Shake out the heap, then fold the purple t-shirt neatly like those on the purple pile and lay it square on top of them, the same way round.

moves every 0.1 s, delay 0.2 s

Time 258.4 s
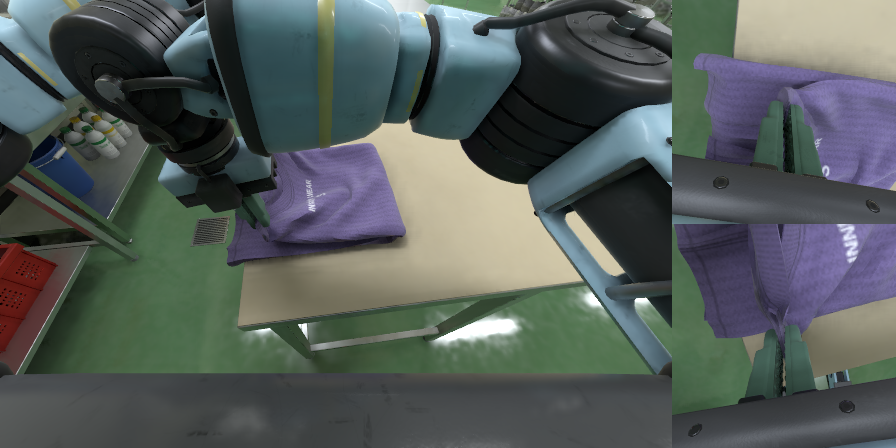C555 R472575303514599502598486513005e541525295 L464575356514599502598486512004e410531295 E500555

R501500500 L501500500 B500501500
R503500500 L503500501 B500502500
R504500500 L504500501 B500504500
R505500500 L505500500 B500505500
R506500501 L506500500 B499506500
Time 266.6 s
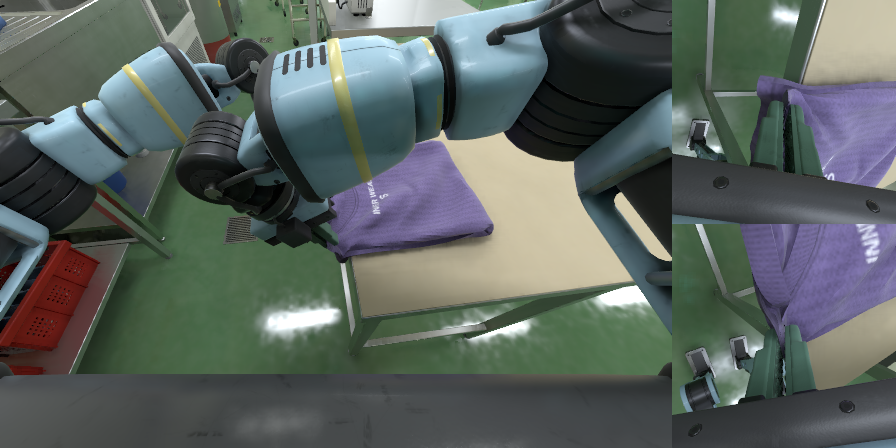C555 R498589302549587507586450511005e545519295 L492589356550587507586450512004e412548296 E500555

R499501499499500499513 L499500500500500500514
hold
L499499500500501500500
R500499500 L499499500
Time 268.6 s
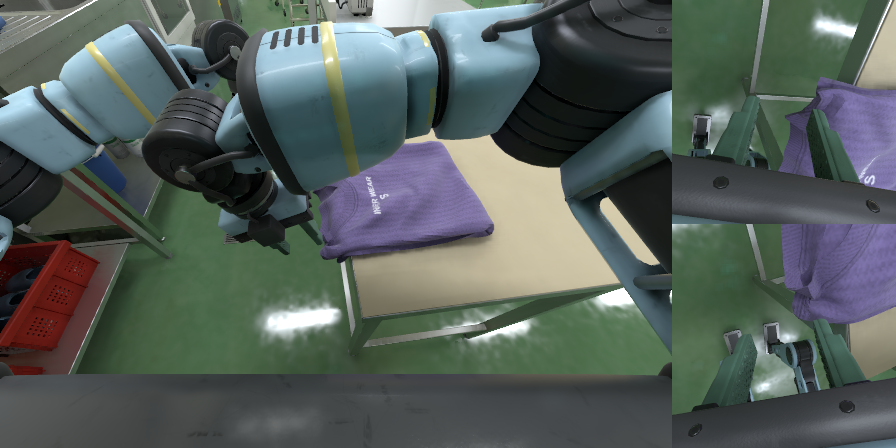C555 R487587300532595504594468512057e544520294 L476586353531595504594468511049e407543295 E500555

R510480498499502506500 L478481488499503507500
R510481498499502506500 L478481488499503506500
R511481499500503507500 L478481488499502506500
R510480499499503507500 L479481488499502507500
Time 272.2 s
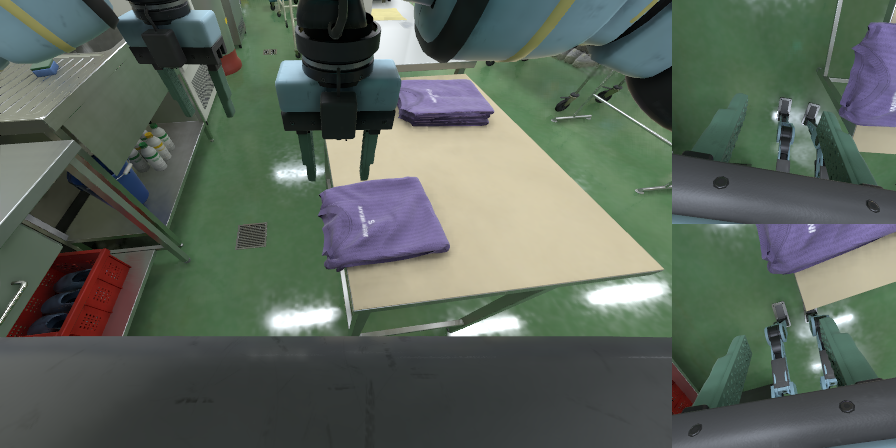C555 R501559311501600501600499500060e576519300 L445558350500600501600500499060e397532295 E500555

L500503501
hold
hold
hold
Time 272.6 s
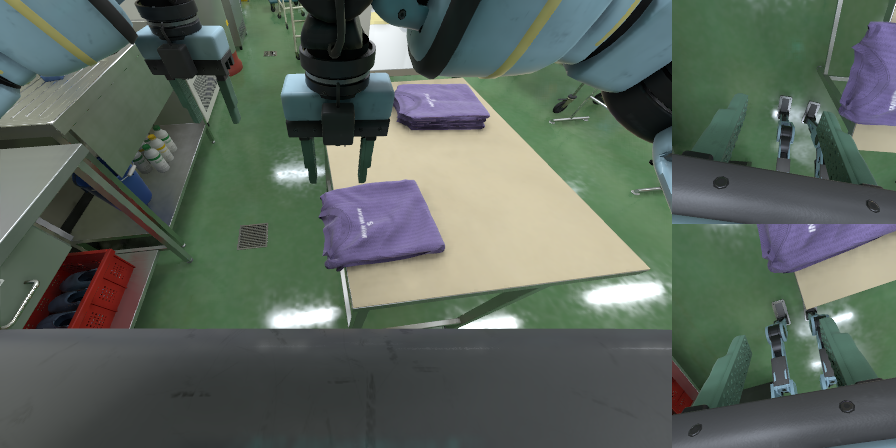C555 R501563314501600499600499500060e575521302 L445563352500600500600500499060e398533297 E500555

hold
B500501499
B500503497
B501505494
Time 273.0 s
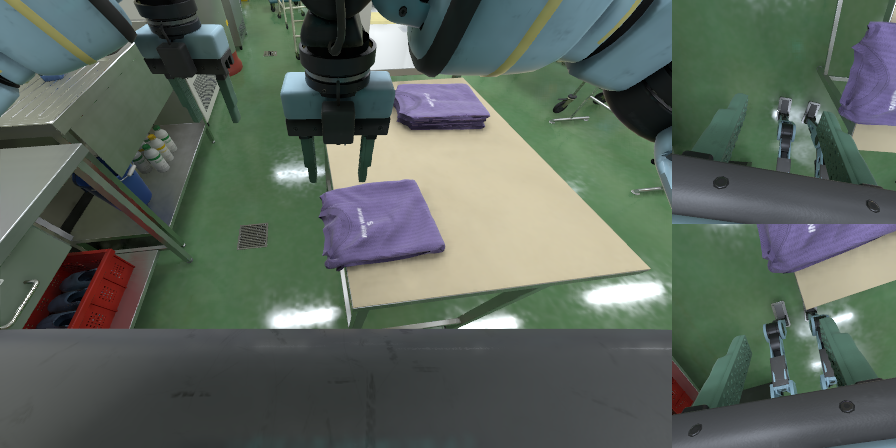C555 R501562314501600500600499500060e575521302 L445562352500600500600500499060e398533297 E500555

B501507492
B501509490
B501511488
B502513485
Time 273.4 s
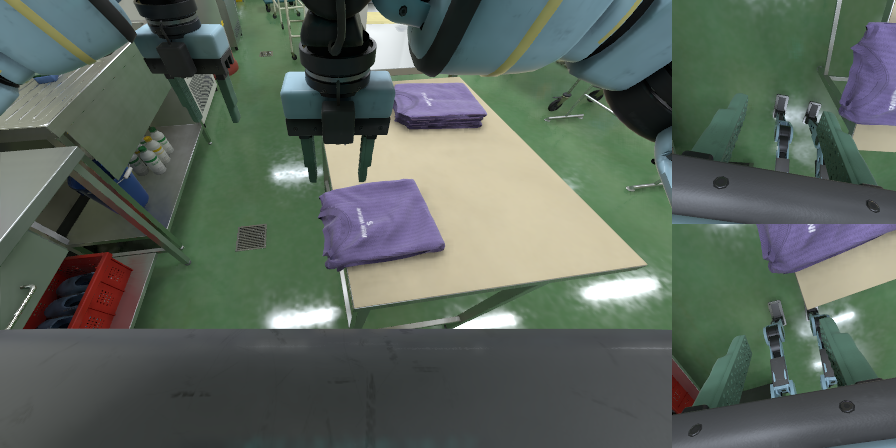C555 R501562314501600500600499500060e576521302 L445562352500600500600500499060e398533296 E500555

B502515482
B502517480
B503518479
B503520477
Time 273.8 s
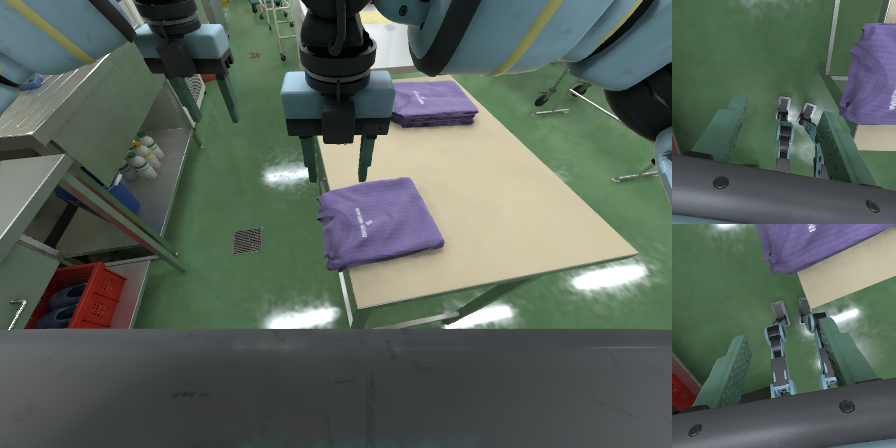C555 R501562314501600500600499500060e576521302 L445562352500600500600500499060e398533296 E500555

B503522474
B503524472
B504526470
B504528468
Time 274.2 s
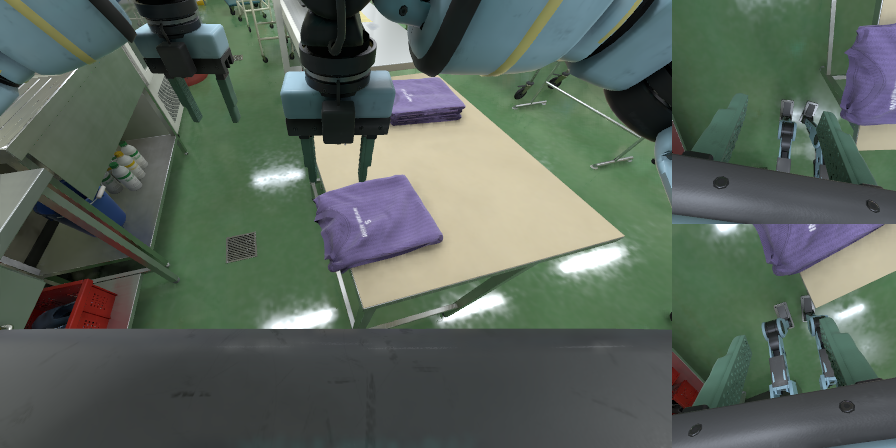C555 R501562314500600500600500500060e576521303 L445562352500600500600500499060e399533296 E500555

B505529467
B505530465
B505531464
R500500500 B505532462
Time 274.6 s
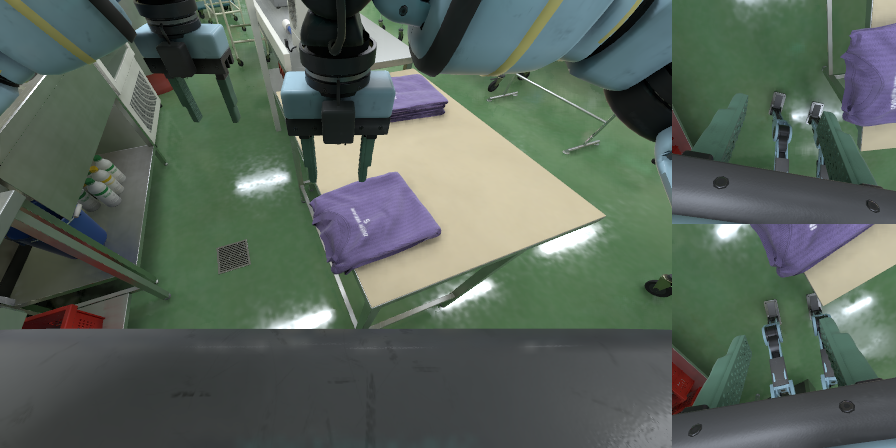C555 R501562314501600500600499500060e576521303 L445562352500600500600500499060e399533295 E500555

B505534461
B505535459
B506536458
B506537457
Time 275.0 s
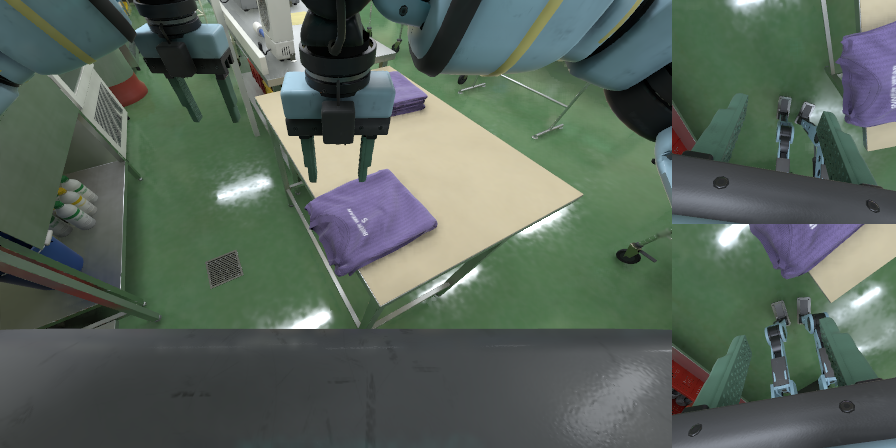C555 R501562314500600500600500500060e576521303 L445562352500600500600500499060e399533295 E500555

B506538456
L500500500 B506538455
B506539455
B506539455
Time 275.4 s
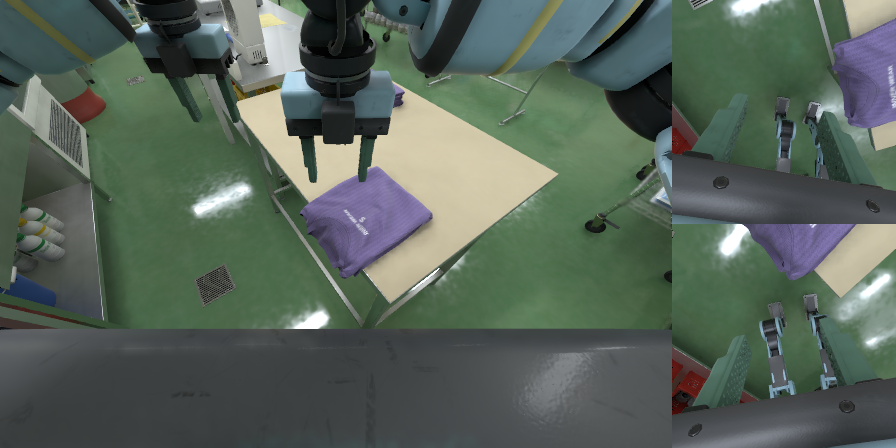C555 R501562314500600500600500500060e576521303 L445562352500600500600500499060e399533295 E500555

B507540454
B507540453
B506540453
B506540453
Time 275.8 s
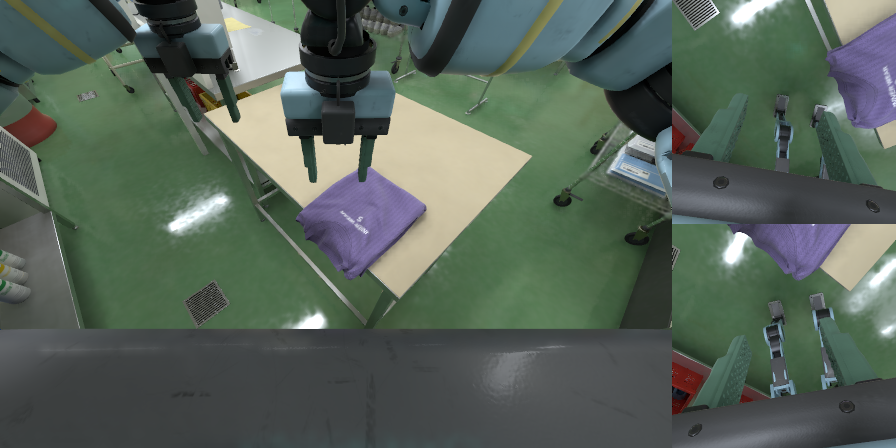C555 R501562314500600500600500500060e576521303 L445562352500600500600500499060e399533295 E500555

B507540453
B507540453
B506540454
B506540454
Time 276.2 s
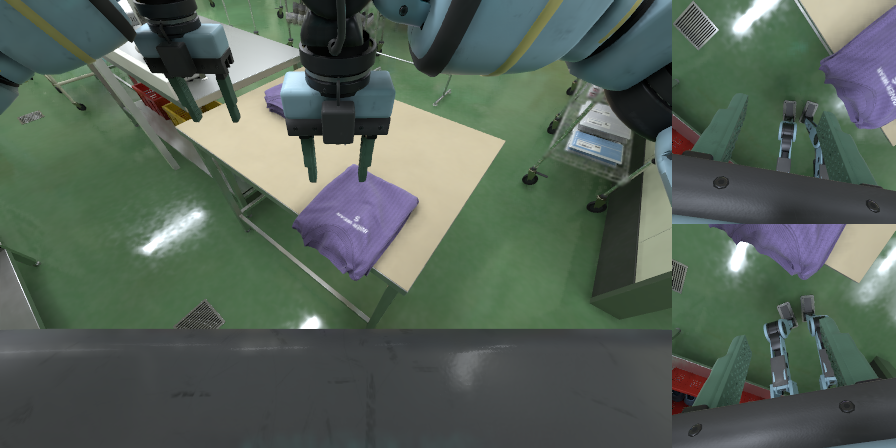C555 R501562314500600500600500500060e576521303 L445562352500600500600500499060e399533295 E500555

B506539454
B506539455
B506538456
B506537457
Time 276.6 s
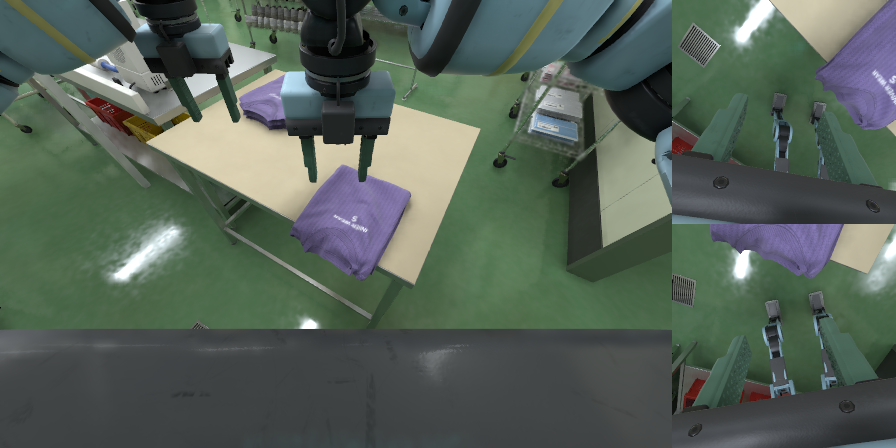C555 R501562314501600500600499500060e576521303 L445562352500600500600500499060e399533295 E500555

B506536458
B506536459
B506535460
B505533461
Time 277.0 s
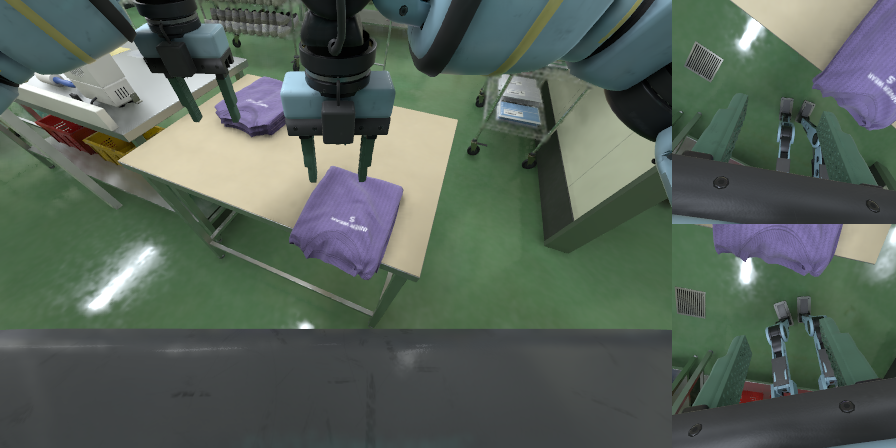C555 R501562314501600500600499500060e576521303 L445562352500600500600500499060e399533295 E500555

B505531463
B504530465
B504529466
B504528467
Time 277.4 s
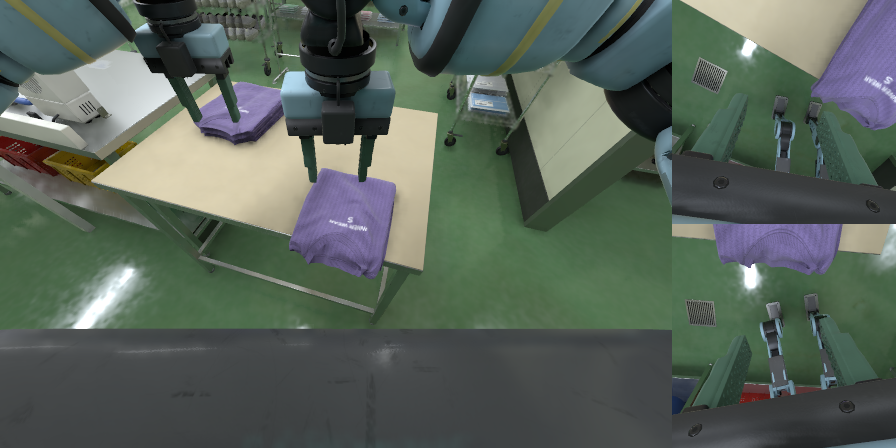C555 R501562314501600500600499500060e576521303 L445562352500600500600500499060e399533295 E500555

B504527469
B504525472
B503523474
B503521476
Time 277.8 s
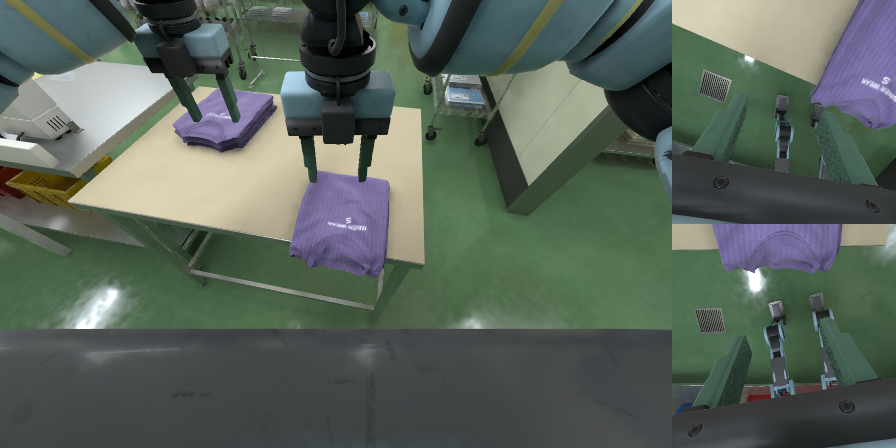C555 R501562314501600500600499500060e576521302 L445562352500600500600500499060e399533296 E500555

B503519477
B503517479
B502516482
B501514484
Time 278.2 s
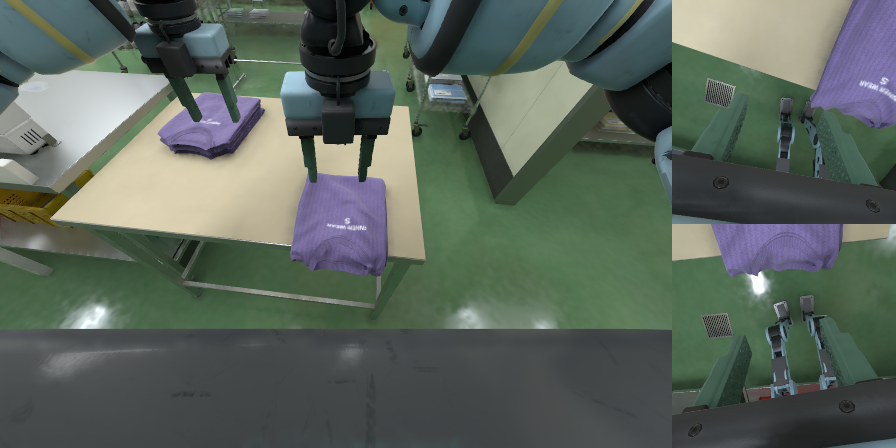C555 R501562314501600500600499500060e576521302 L445562352500600500600500499060e399533296 E500555

B501512486
B501510489
B501508492
B501505494
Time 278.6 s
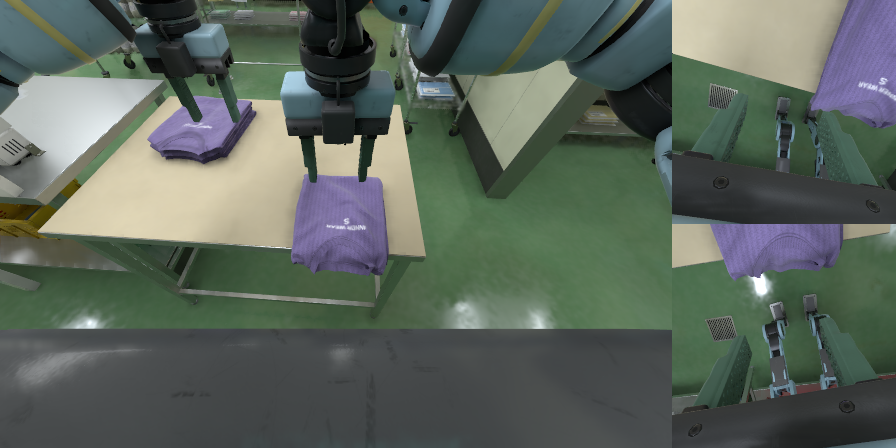C555 R501562314501600500600499500060e576521302 L445562352500600500600500499060e399533297 E500555

B501503496
hold
hold
hold
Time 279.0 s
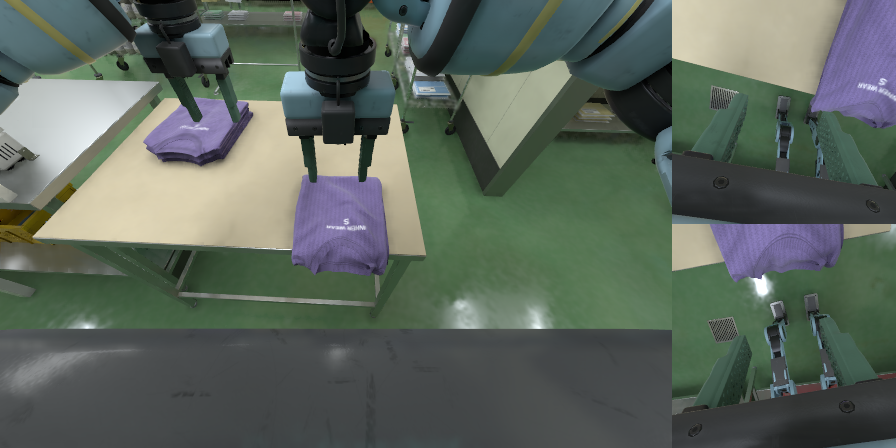C555 R501562314501600500600499500060e575521302 L445562352500600500600500499060e398533297 E500555

hold
R499501500500500501500
R497504499499499502500
R494506497498498503500
R492508496497497505500e502505501
R489510495496496507500e505507501
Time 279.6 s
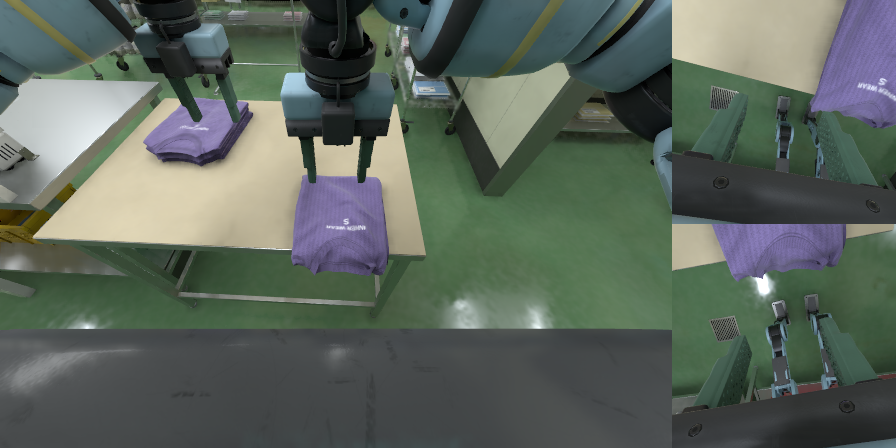C555 R500563314499600499600501500060e576521302 L445562352500600500600500499060e398533297 E500555

R488513494495495509500e505511502
R485515493495495510500e505516503
R483514491495495512500e504517503
R481515489494495514500e506518502
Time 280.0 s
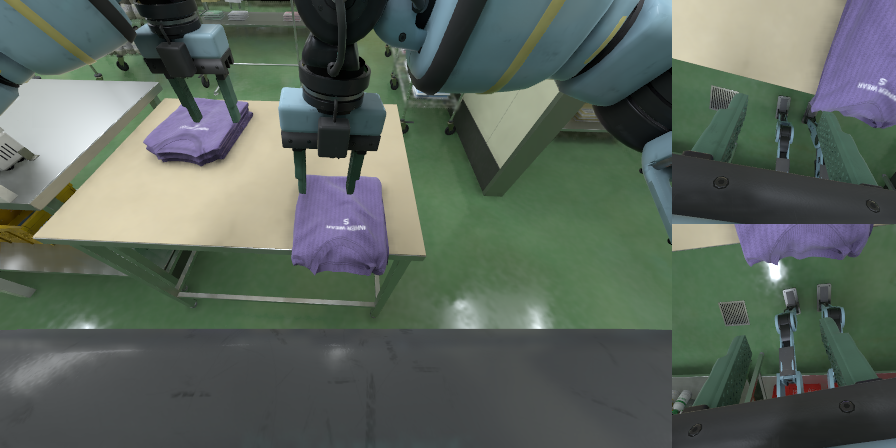C555 R496567312489599493599511506060e577525303 L445562352500600500600500499060e398533297 E500555

R479515489493495516500e506520502
R478514488493495517500e508520501
R477514486493495518500e508524501
R476510485493495520500e508525500
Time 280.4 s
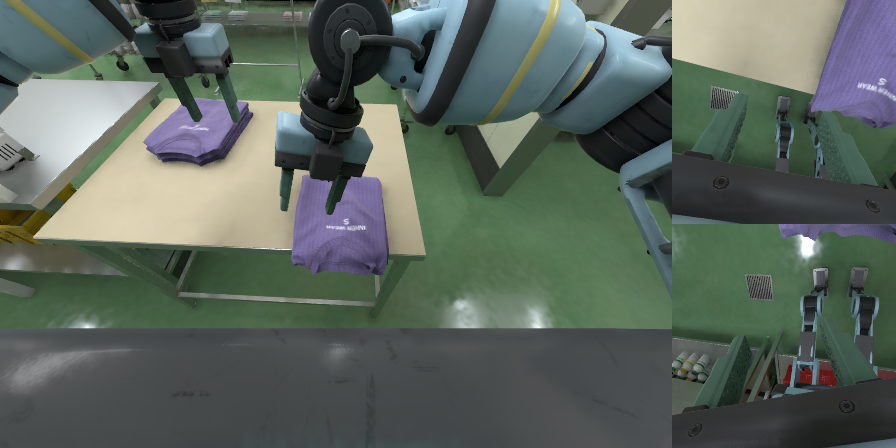C555 R487574307471594484594531511060e579533304 L445562352500600500600500499060e398533297 E500555

R475510485493497522500e509528499
R476507486494498523500e510528498
R477504487494499523500e509529497
R478502489494502524500e510531495
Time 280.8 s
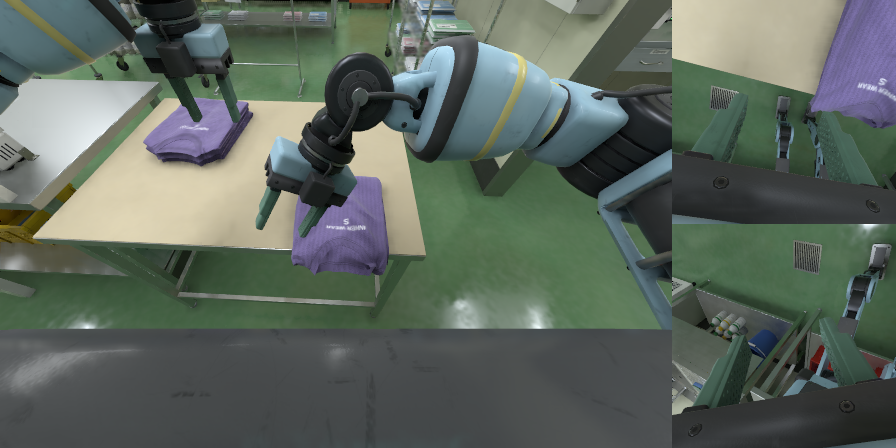C555 R477579301446579472580559513060e582543304 L445562352500600500600500499060e398533297 E500555

R479499491494504525500e510531493
R482498493494506525500e510532492
R485496497495508524500e510532490
R488496500495510523500e510533488
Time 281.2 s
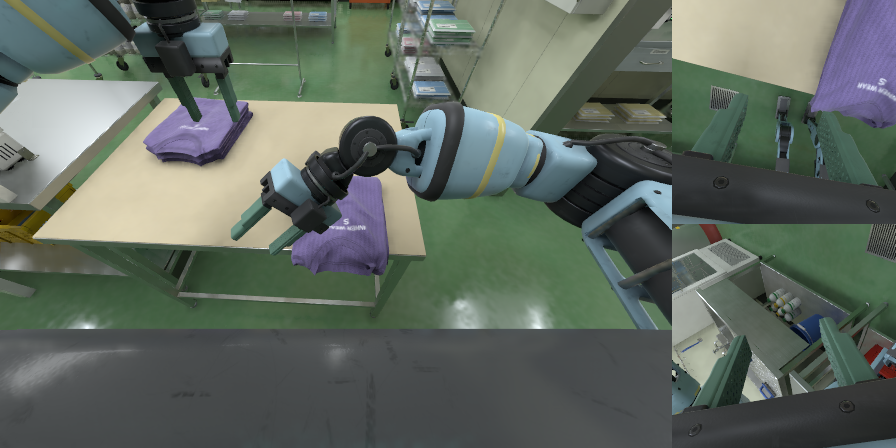C555 R467580296422553467554584506060e586556302 L445562352500600500600500499060e398533297 E500555

R492495504496513523500e510532486
R496497507496515521500e511532485
R500498512496517519500e510531483
R505501515496519518500e510530482
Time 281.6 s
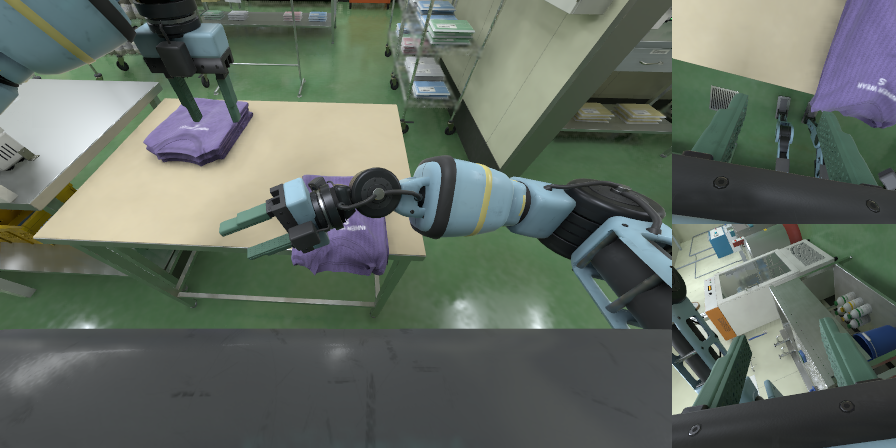C555 R462578296405520478522597494060e590570297 L445562352500600500600500499060e398533297 E500555

R510504517496521515500e511529480
R514509518495523512500e510528479
R518511518495524510500e509526478
R522517518495524508500
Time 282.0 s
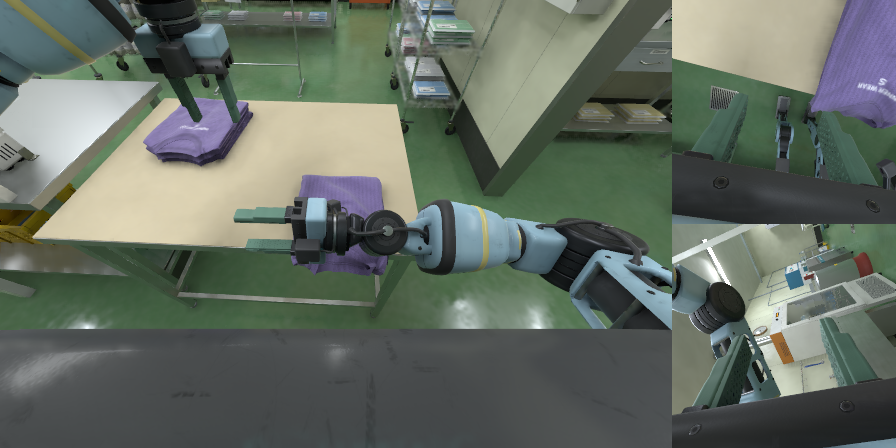C555 R464579302400494505493599486060e595583289 L445562352500600500600500499060e398533297 E500555

R525520518495525505500
R528523516494525502500
R531527513494524499500
R533531509493524497500
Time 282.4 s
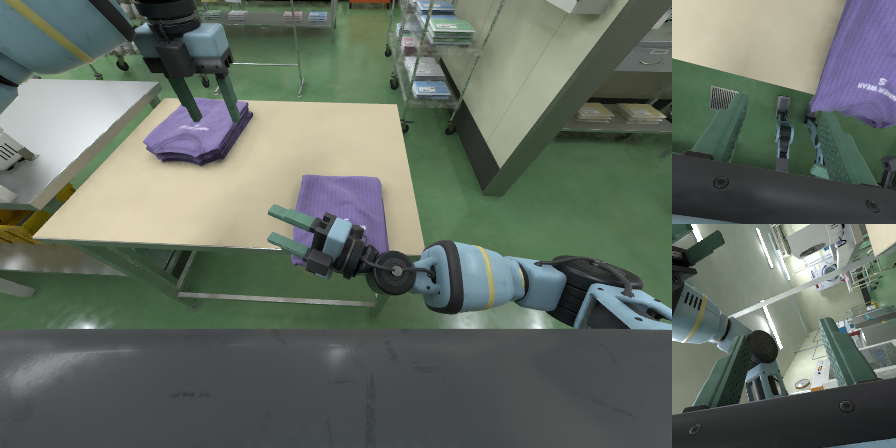C555 R473585310410484541476596485060e599593279 L445562352500600500600500499060e398533297 E500555

R535531506493523495500
R535532503493521494500
R535532499493520493500
R535532495492519491500
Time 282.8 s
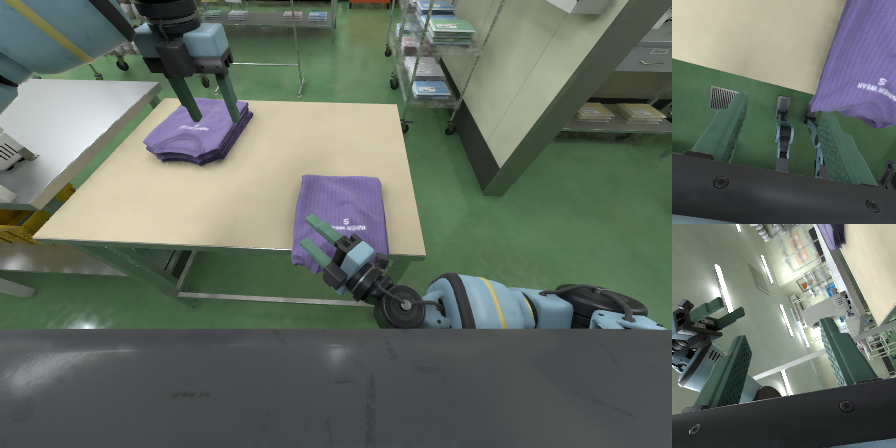C555 R488598314430493571475596485060e603600270 L445562352500600500600500499060e398533297 E500555

R534531493492517491500
R532529491492515491500
R531526489492514490500
R529524487492513490500
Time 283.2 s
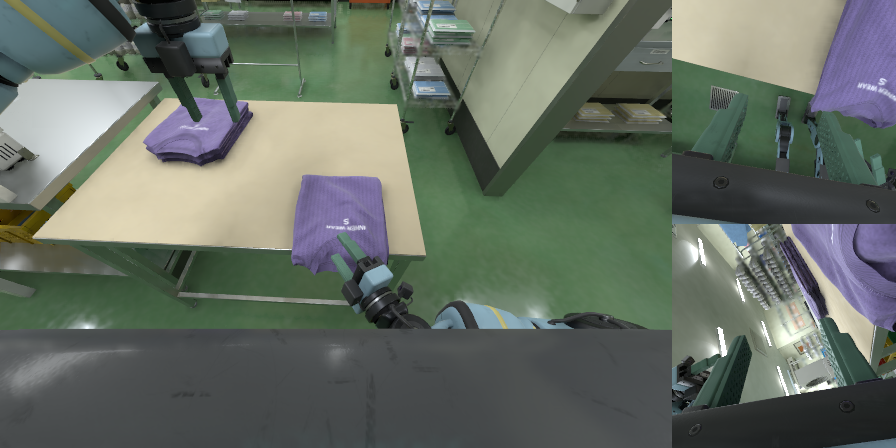C555 R503612312452509587482596480060e606605260 L445562352500600500600500499060e398533297 E500555

R526522487493511491500
R523518487494509492500
R520515488494508493500
R517513489495507494500
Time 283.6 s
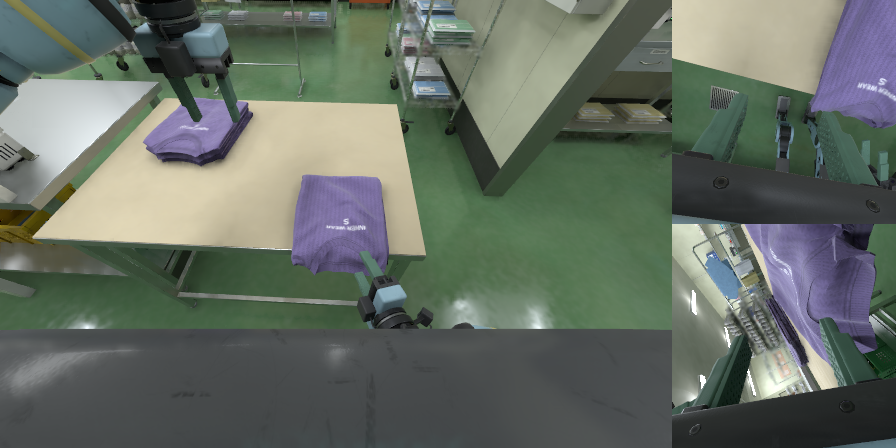C555 R516622306472525593491595471060e608608252 L445562352500600500600500499060e398533297 E500555

R514511491496505495500
R511508493497503496500
R507505495497502497500
R503502497
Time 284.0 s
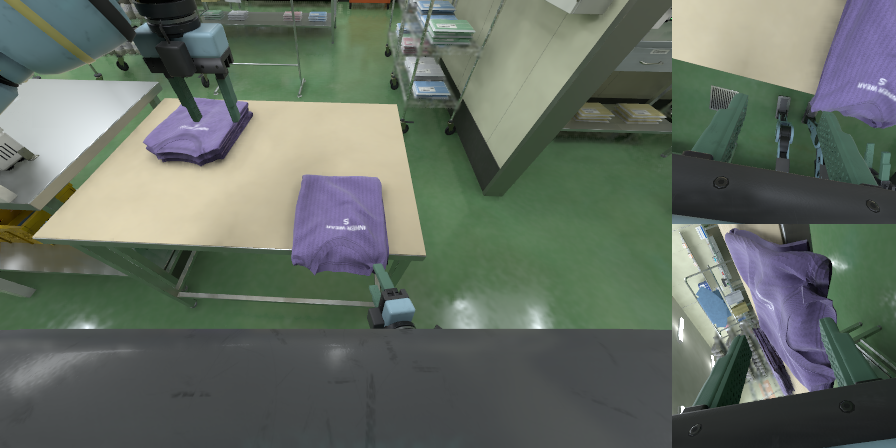C555 R523628301484534593497594465060e609609247 L445562352500600500600500499060e398533297 E500555

R501500500500501500500
hold
R500500500
hold
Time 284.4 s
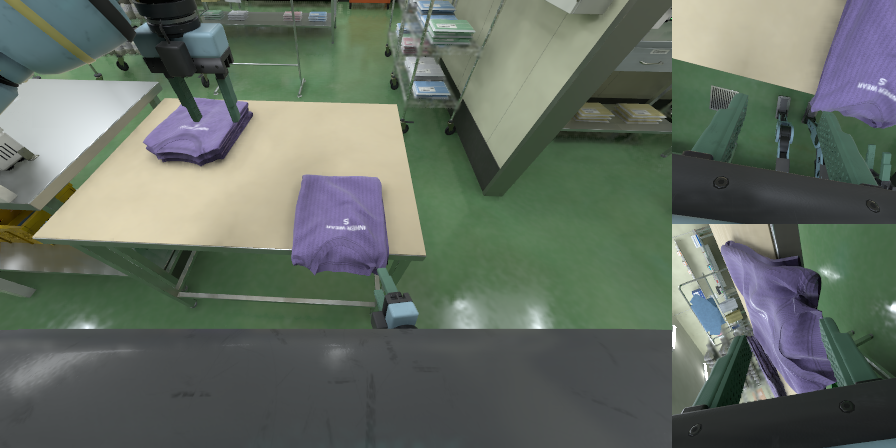C555 R525630300487537592498593463060e610609246 L445562352500600500600500499060e398533297 E500555

hold
L501501500
L503504501500501499500
L507507501501502497500
L510509501501503496500
L512512502501504495500
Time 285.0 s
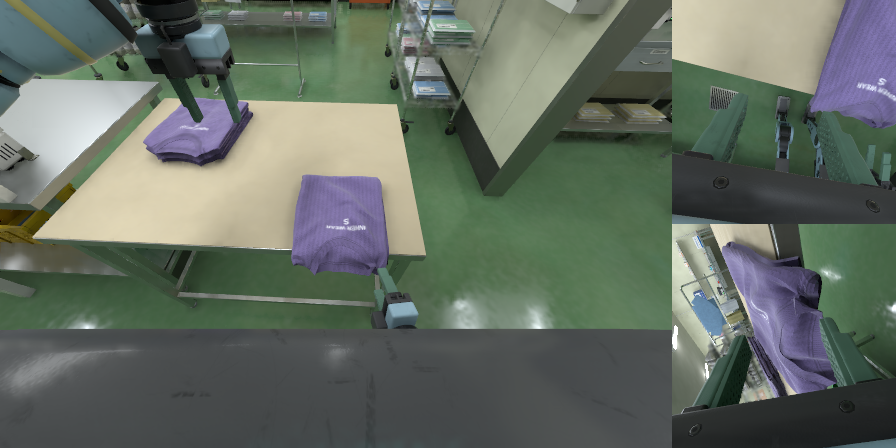C555 R525630300487537592498593463060e610609246 L446562352500600500600500498060e398533297 E500555

L516516502501505494500e499507500
L519518501501505492500e497507499
Re500498504 L522519500502505491500e498510499
L525522500502506489500e498514500
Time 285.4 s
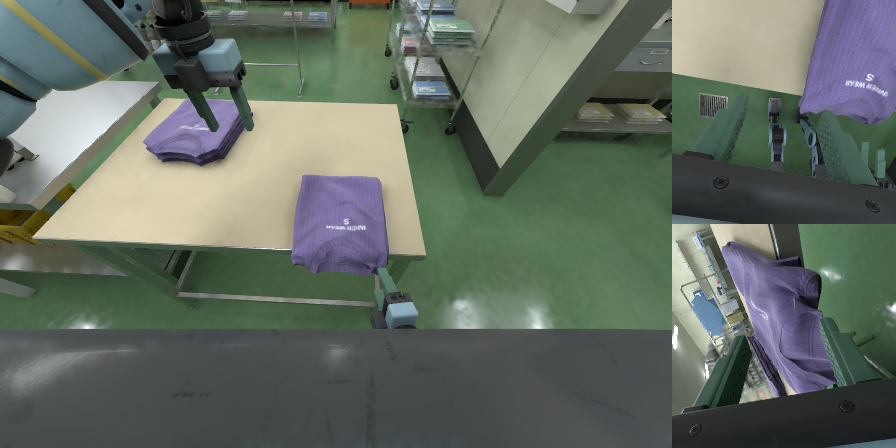C555 R525630300487537592498593463060e610609246 L452568353508600501599492492060e398537297 E500555

L528523499502507488500e498515499
L530525497502507487500e498517499
L533523495502506485500e497517498
L535524493502506484500e497520498
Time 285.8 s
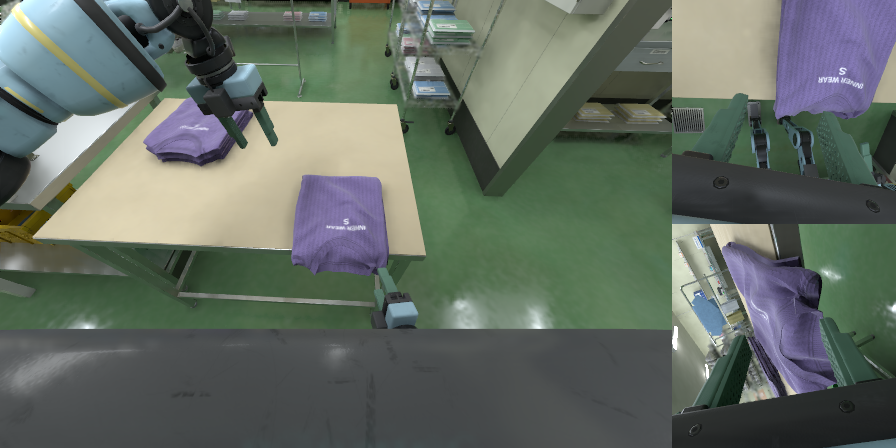C555 R525630300487537592498593463060e610609247 L462577353523597503596478483060e398542297 E500555

L537523490502506483500e497521497
L538522488502505482500e496521496
L538519486502504480500e496522495
L538518484502504480500e496524494
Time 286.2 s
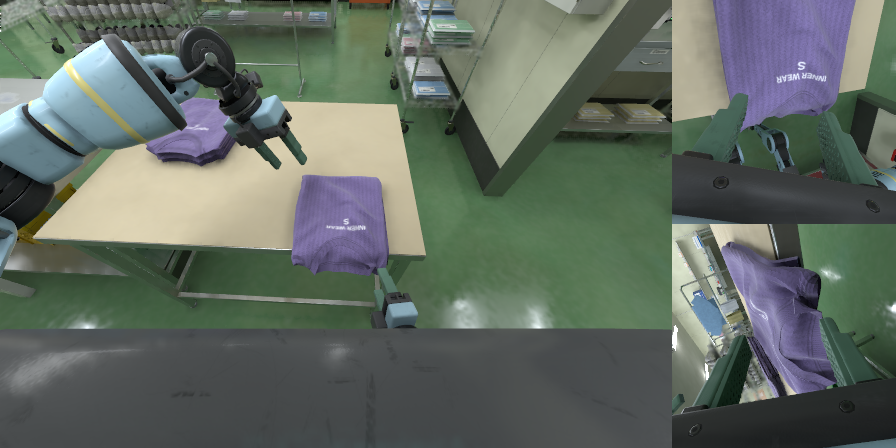C555 R525630300487537592498593463060e610609247 L478588350545589502586457473060e397550297 E500555

L538514483502502479500e497524494
L537513482501500478500e497525492
L534509481501499478500e496524491
L531506481501497478500e496524490
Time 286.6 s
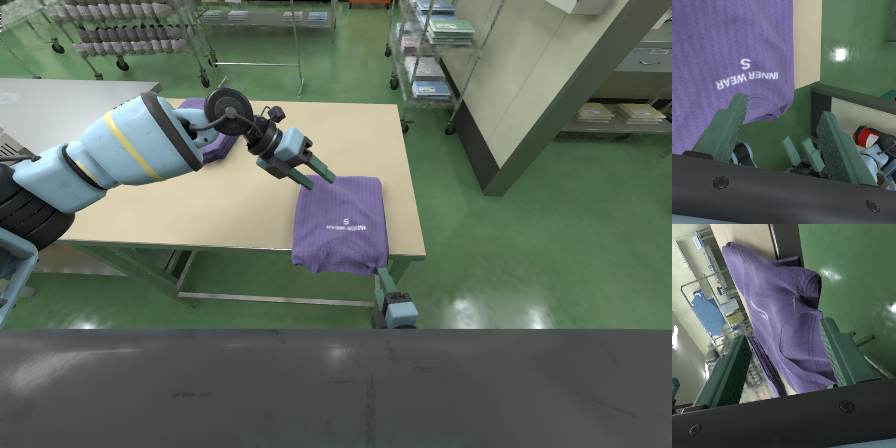C555 R525630300487537592498593463060e610609247 L494596343569572502569435467060e396560294 E500555

L528504481500495478500e496526489
L524501483500493478500e496525487
L520501484499492479500e497525486
L515499486498490479500e497524486
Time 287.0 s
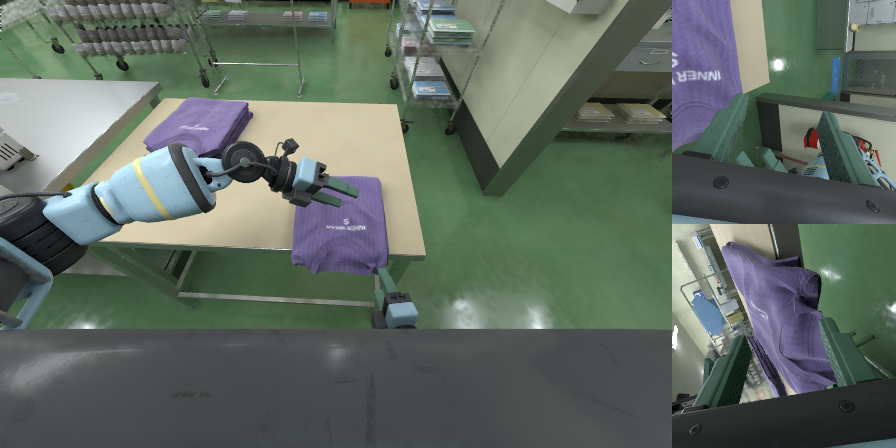C555 R525630300487537592498593463060e610609247 L508599335588546506546417468060e394570290 E500555

L510499487498488481500
L506500489497486483500
L501500491496484484500
L496502493495483485500e497521482
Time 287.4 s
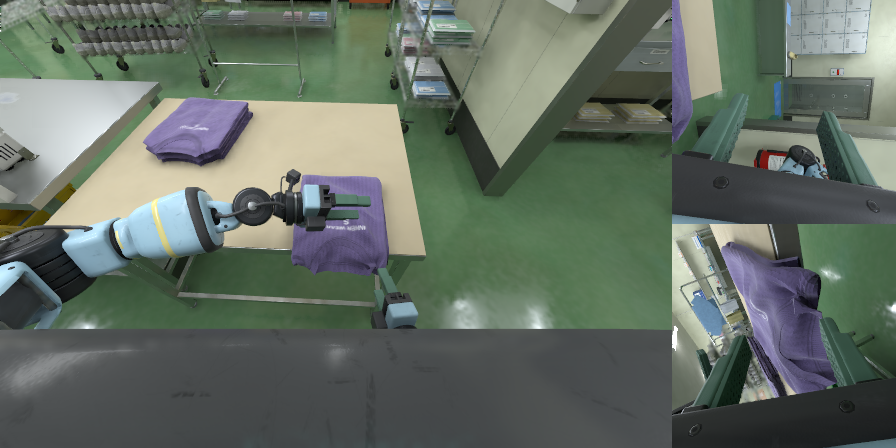C555 R525630300487537592498593463060e610609247 L515599328596519519523406475060e393580284 E500555

L492504494495482487500e498523480
L489508495494482490500e498522480
L486510495493482492500e498518481
L483513494492481493500e498516481
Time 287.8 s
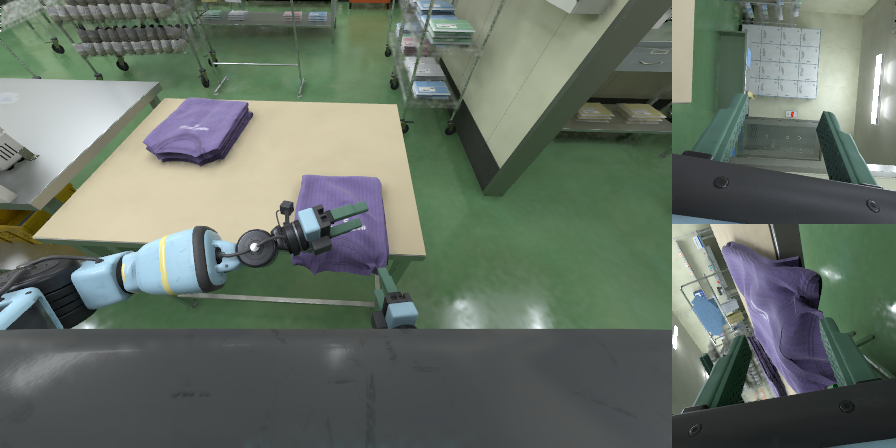C555 R525630300487537592498593463060e610608247 L514600325591500542507401485060e391589277 E500555

L480515493492481495500
L478518492491481497500
L477519491491482499500
L477520490491483500500
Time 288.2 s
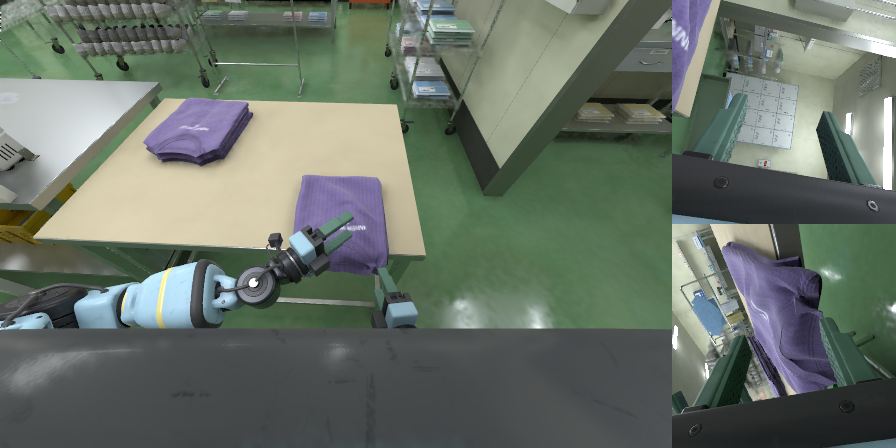C555 R525630300487537592498593463060e610609247 L506606322575498566499400497060e390596269 E500555

L477520489491484501500e499510485
L478520487491485502500e499508486
L478519486490486502500e499508486
L478518485491488503500e499507486
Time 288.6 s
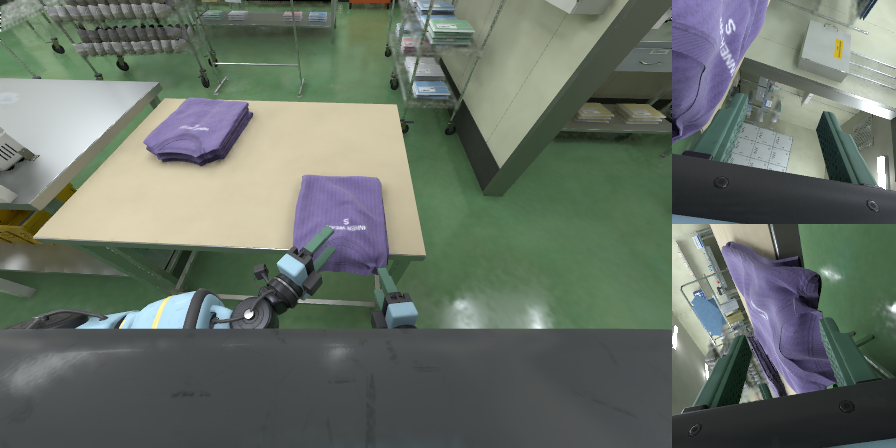C555 R525630300487537592498593463060e610609247 L496614317556508583498401511060e389601261 E500555

L480518485491489504500e499506487
L482516486492490504500e500505488
L483514486493491504500e500505490
L485513487494492504500
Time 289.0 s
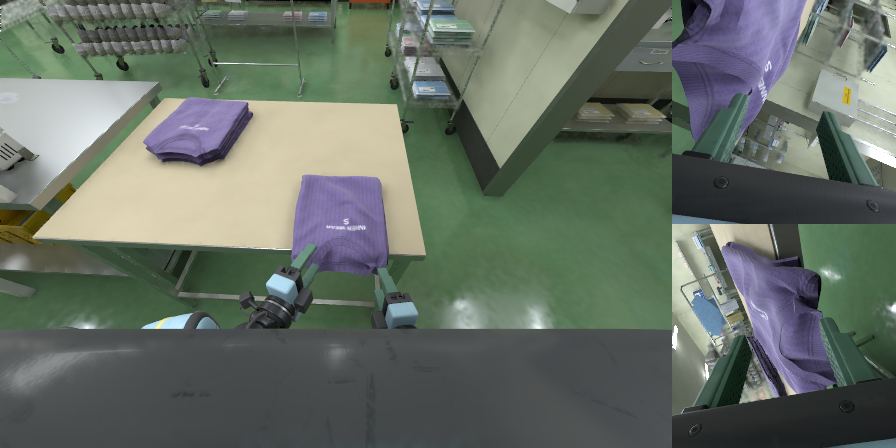C555 R525630300487537592498593463060e610608247 L486622311539522590499403524060e388604255 E500555

L487510488494494503500
L490508490495495502500
L492506492496496502500
L495504495498497502500
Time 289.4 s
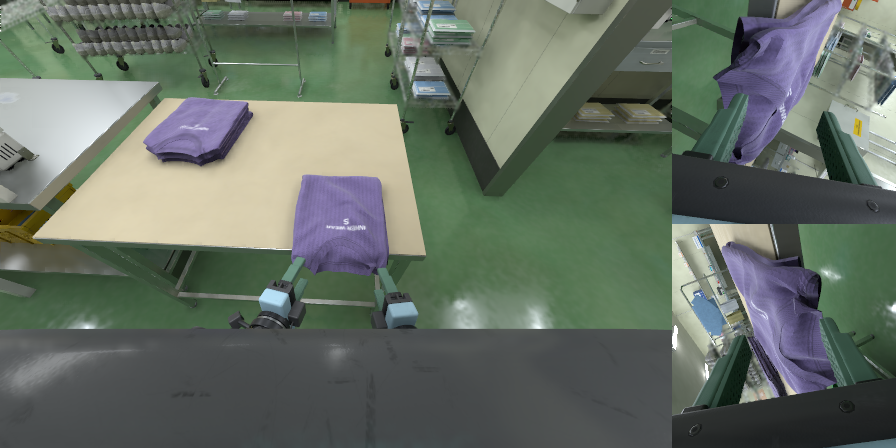C555 R525630300487537592498593463060e610609247 L480627305527533591501406534060e388606251 E500555

L497503497
hold
L499500500499500500500
hold
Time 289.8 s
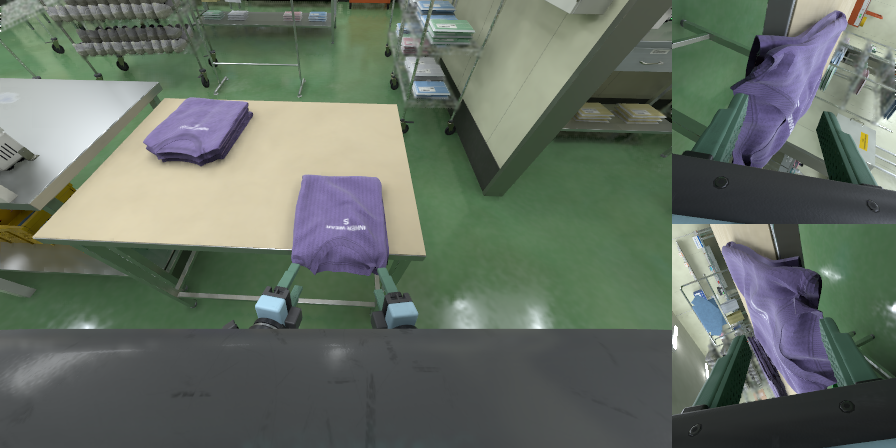C555 R525630300487537592498593463060e610609247 L477630302522536591502407537060e388607249 E500555

L500500500500500500500
R500501500500500500540 L501501500501500500540
R500505501501500500540 L501505500502500500540
R500509501503500500540 L500509501503500500540
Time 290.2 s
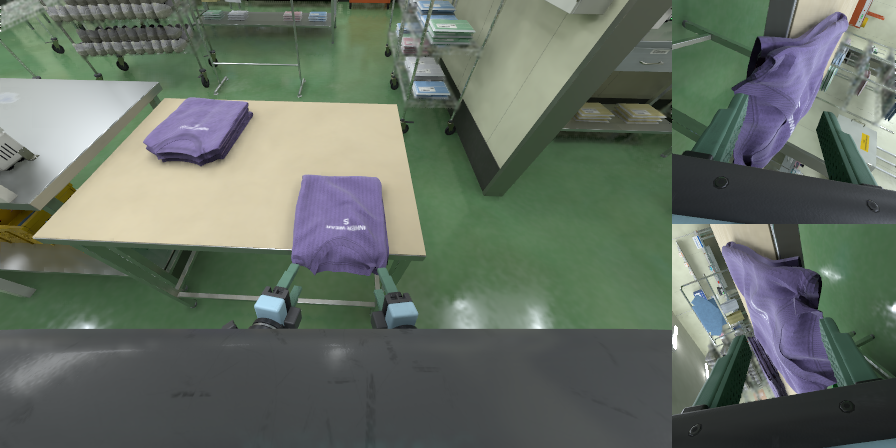C555 R525630300487537592498593463060e610609247 L477630302522537590502407538060e388607249 E500555

R499512501504500500527 L500512502503500500526
R499513501504500500500 L500513502504500500500e501501499
R500512501504500500500 L500513501504500499500e502501499
R500512501504500499500 L500512501504500499500
